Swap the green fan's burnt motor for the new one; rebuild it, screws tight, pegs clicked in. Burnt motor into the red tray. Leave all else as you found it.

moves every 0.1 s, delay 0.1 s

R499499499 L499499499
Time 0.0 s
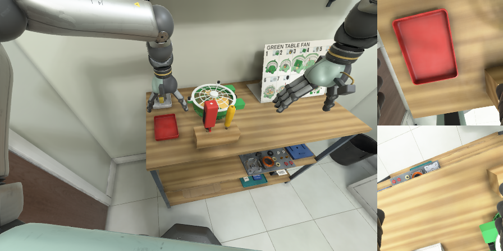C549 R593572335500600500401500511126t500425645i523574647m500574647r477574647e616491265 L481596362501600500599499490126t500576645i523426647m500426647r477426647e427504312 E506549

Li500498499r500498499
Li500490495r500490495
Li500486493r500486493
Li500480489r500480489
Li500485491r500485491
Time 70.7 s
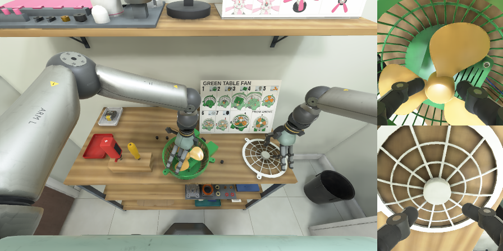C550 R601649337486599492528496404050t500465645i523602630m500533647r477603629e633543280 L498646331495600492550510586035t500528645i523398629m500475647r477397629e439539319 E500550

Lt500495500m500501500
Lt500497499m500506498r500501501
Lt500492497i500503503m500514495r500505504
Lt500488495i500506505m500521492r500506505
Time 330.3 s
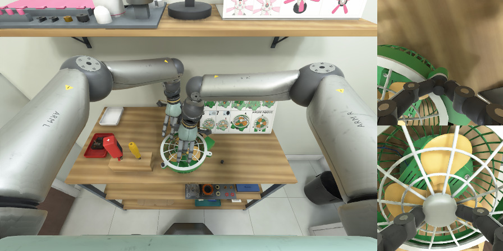C550 R498639338485599496500496400032t500474644i523578645m500524645r477578645e574545319 L488639369507599487546509588008t500513644i523407637m500487646r477407637e445541319 E500550

Lt500487495i500507504r500507504
Li500506504r500507504
Lt500493497i500501501m500512495r500502501
Lt500499500i500496498m500500501r500496498
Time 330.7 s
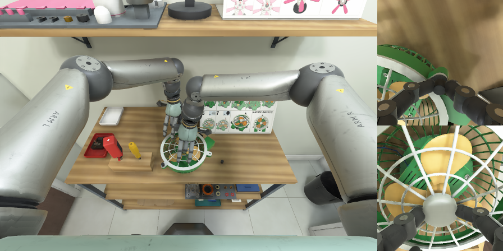C550 R498639338485599496500496400032t500474644i523578645m500524645r477578645e574545319 L488639369507599487546509588009t500514644i523415642m500487646r477417642e445541319 E500550

Lt500500499m500499500r500495497
Lt500501500i500497498
Lm500500499
Lt500501499m500500499
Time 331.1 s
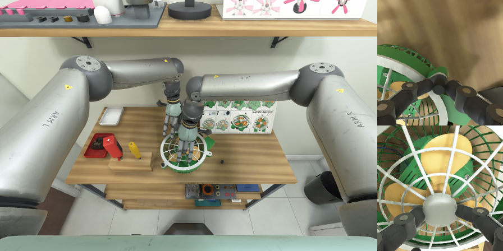C550 R498639338485599496500496400032t500474644i523578645m500524645r477578645e574545319 L488639369507599487546509588014t500516644i523412640m500484646r477412639e445541319 E500550

Lt500503499m500498499
hold
Lt500502500
Lt500501501i500495496r500495497
Lt500501501i500491493m500499501r500491495
Lt500501501i500489492r500491494
L499498499i500491493r500492494
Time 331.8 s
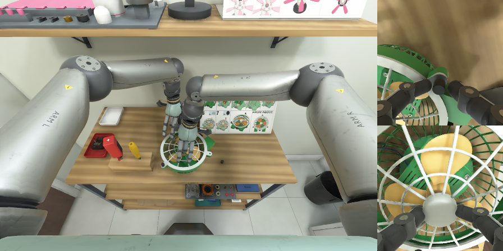C550 R498639338485599496500496400032t500474644i523578645m500524645r477578645e574545319 L488639369507599487546509588018t500518644i523406636m500482646r477405635e445541319 E500550

L499494499t500501500i500494495r500496496
L499492499502500500500r500494495
L499491498504500498500i500496497
L500493498504500497500r500496496
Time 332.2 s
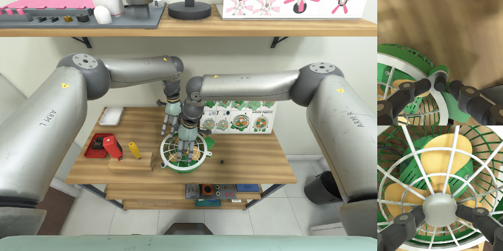C550 R497639338485599496500496400032t500474644i523578645m500524645r477578645e574545319 L488637369507599489546507589020t500519645i523400632m500482647r477401633e440539319 E500550

Li500498498r500498498
hold
L500500499
Lr500499499
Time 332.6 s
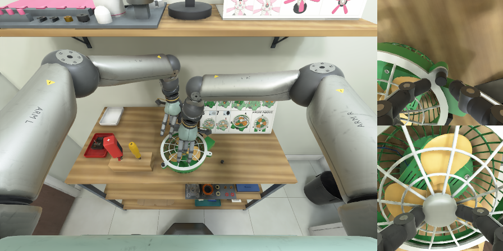C550 R498639338485599496500496400032t500474644i523578645m500524645r477578645e574545319 L488635369509599491546503589020t500519645i523398629m500482647r477398630e438538319 E500550

hold
L499500500t500497500m500504500
Lt500496500m500505500
Lt500496500m500505500
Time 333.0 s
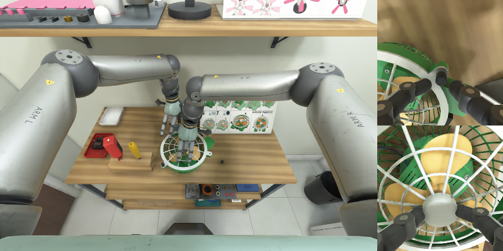C550 R498639338485599496500496400032t500474644i523578645m500524645r477578645e574545319 L488635368509599491546503589017t500518645i523398629m500484647r477398629e438538319 E500550

Lt500496500m500505500
Lt500496500m500505500
Lt500496500m500506500
Lt500496501m500506500
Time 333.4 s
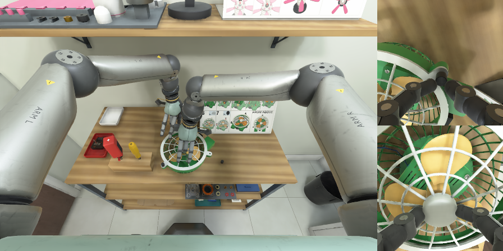C550 R498639338485599496500496400032t500474644i523578645m500524645r477578645e574545319 L488635368509599491546504589007t500514645i523398629m500489647r477397629e438538319 E500550

Lt500496500m500506499
Lt500495500m500504500
Lt500495500m500501500
Lt500497498m500506497r500501501
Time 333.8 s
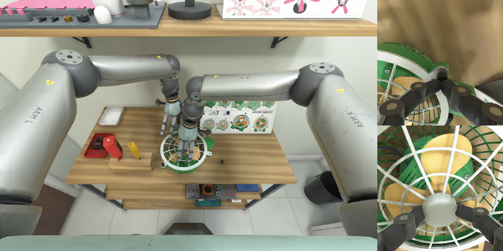C550 R498639338485599496500496400032t500474644i523578645m500524645r477578645e574545319 L488635368509599491546504589000t500509645i523398629m500494647r477397629e438538319 E500550

Lt500489494i500504503m500519490r500505504
Lt500494497i500506505m500512495r500506505
Lt500486494i500506505m500523488r500506505
Lt500487494i500506505r500506505
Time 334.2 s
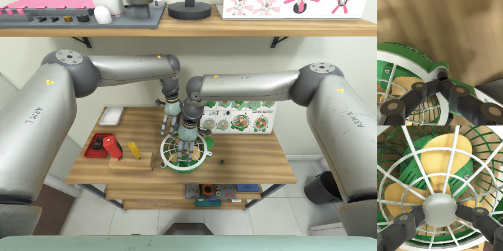C550 R498639338485599496500496400032t500474644i523578645m500524645r477578645e574545319 L488635368509599491546504589000t500508644i523403634m500495647r477403633e438538319 E500550

L500501500i500506505r500506505
L500503500t500487493i500506504m500524486r500507505
L500505499t500486493i500503502m500525486r500504502
L499508499t500485493m500526485r500501501
